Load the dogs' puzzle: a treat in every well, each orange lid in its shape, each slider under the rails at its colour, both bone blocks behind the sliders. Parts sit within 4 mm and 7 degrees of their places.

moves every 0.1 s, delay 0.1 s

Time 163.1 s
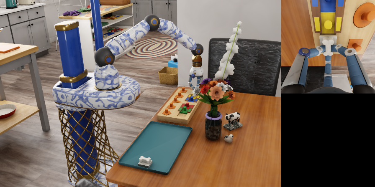C524 R579702709500600500441500581014t500485645i513507645m487507646e511593702

R500507500
R500508500
R500507500t500506497i492496496m508495496
Rt500501499i498499499m502499499
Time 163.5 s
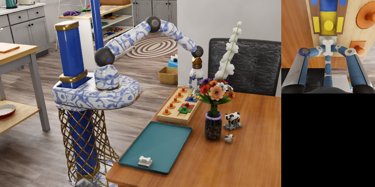C524 R579705709500600500441500581014t500485645i513507646m487508646e512595702

R500499500t500499500i501500500m499500500
Rt500499500i501501500m499501500
Rt500498500i502501500m498501500
Rt500498500i502501500m498501500
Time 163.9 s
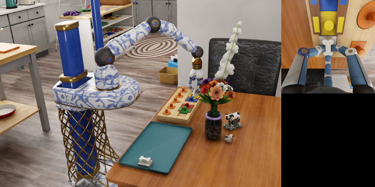C524 R579705709500600500441500581018t500483646i515508646m485508646e512595702

Rt500494500i505503500m495503500
hold
Rt500496501
Rt500498501i502502501
R499492500500501500500
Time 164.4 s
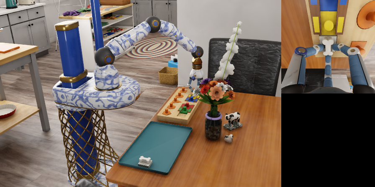C524 R579705709500600500441500581029t500477646i519511646m480511646e512595702

R499481500500502500500
R498472497500505500500i501500500
R496469491500508501500
R487477475500510501500
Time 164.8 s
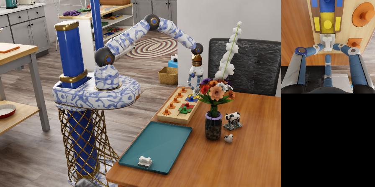C524 R578697708501600500445500584031t500476647i520512647m480511646e509588701

R478489458500512500500e489474487
R472497445500513500500e489474483
R469499440500514500500e491476479
R468500438500514501500
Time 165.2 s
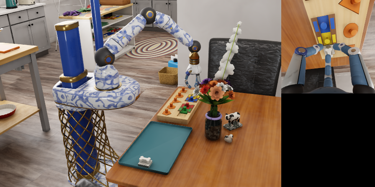C524 R569693690501600501460500592031t500476647i521512647m480512646e505577693

R468500438499515501500
R468500439499516501500
R468499439499516501500e495487474
R468499439500516501500e496490474
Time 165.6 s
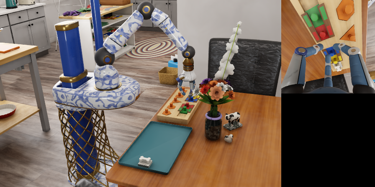C524 R558693667501600500479500598031t500476647i521512647m480512646e503571684

R469500439500517501500e496492473
R469500438499518500500e497494471
R468500438499518500500e497496470
R468500439500517500500e498498469
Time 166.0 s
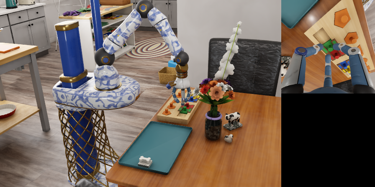C524 R543692638501600500507500600031t500476647i521512647m480512646e501567669

R468500439500517501500
R468499438499518501500
R469500438499518501500
R469500439500517500500
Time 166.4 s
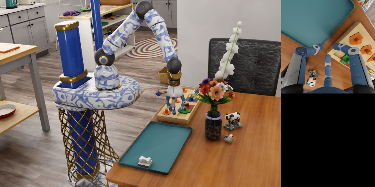C524 R530692612500600500531500595031t500476647i521512647m480512646e501568654

R468500439500516500500e499509466
R468500439499516500500e500512467
R469500438499516500500e499514465
R468500438499516500500e496515462
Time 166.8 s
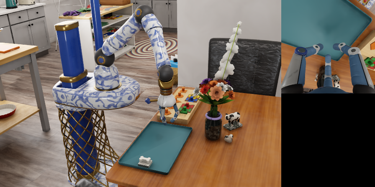C524 R518692587500600500553500585031t500476647i521512647m480512646e501572639

R468500438500515500500e494518462
R468501439499514500500e493521461
R468503438499513500500e491524460
R469507440499513500500e489528459
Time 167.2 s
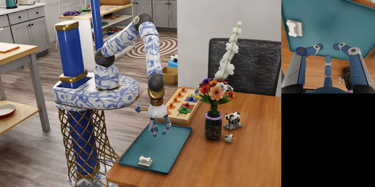C524 R505693561500600500570500572031t500476647i521512647m480512646e498581622

R470512443499512500500e487533458
R477517456499509500500e489531467
R486520473499507500500
R495516489
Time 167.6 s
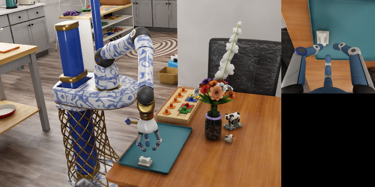C524 R495697541500600501579500561031t500476647i521512647m480512646e495591610

hold
hold
hold
hold
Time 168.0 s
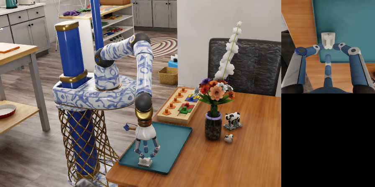C524 R493701538500600500581500559031t500476647i521512647m480512646e494595607

hold
R500510500
R500519500t500503500i497499500m501499501
R500522500t500505500i495498500m503498501
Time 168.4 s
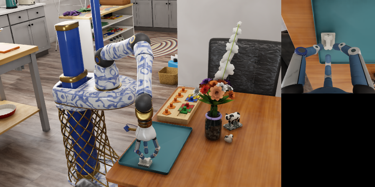C524 R493704538500600500581501559031t500476647i521512647m480512646e494596607

R500516500t500505500m504498500
R499509501t500505500i495497500m505497500
Rt500505500i496497500m505497500
R500500500t500506498i493496497m508496497
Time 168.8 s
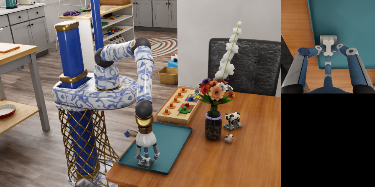C524 R493710538500600500581500559019t500483647i515509647m484509647e494600605

Rt500502500i498499500m502499500
R500498500t500504499i495497498m505497498
R500489501500502499500t500507497i492495496m508495496
R501479503500505499500t500506497
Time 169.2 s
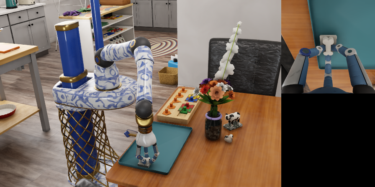C524 R493708538500600500582500558016t500485647i514508647m486508647e494599605

R507473513500510500500t500505498i494497497m506496497
R515472526501516501500t500503498i495497497m505497497e516477528
R524480542501521501500i496498498m505497498e523477538
R530490553501524500500e525478543
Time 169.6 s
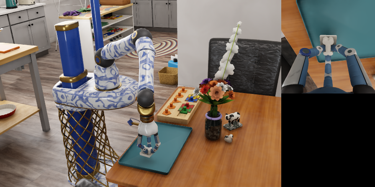C524 R497699545500600500590500544016t500484647i514508646m486508647e497592612

R533497559501526500500t500505498i494497497m506497497e524481547
R532499559501527501500t500507497i492496496m508495496e522486547
R532500559501528501500m509495495e520489548
R532500559501528501500i492495496e518491549
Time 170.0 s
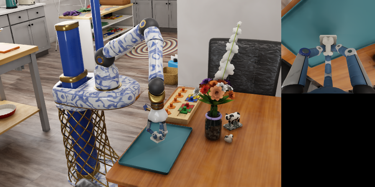C524 R512697573500600499600500502015t500485646i513508646m486508646e507582636

R532500559501529500500e516494551
R532500558501529500500e513497551
R532500559501529500500e510498552
R532500559501528501500e507500552
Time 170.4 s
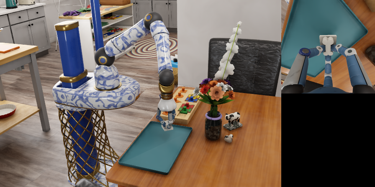C524 R525697597500600499592499461015t500485646i514507646m486508646e512580658

R532500559501527500500i491496496e504502551
R532501559501526500500e502505550
R531502557501524500500e500506547
R529504553501521500500m508494496e498508542
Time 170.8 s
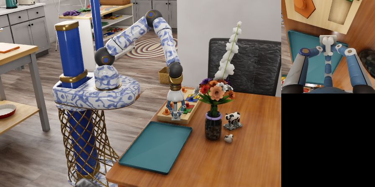C524 R538698622500600499572500431015t500485646i513508646m486508646e513582679

R523506541501516500500
R515507527501511500500
R507505513
R502502504
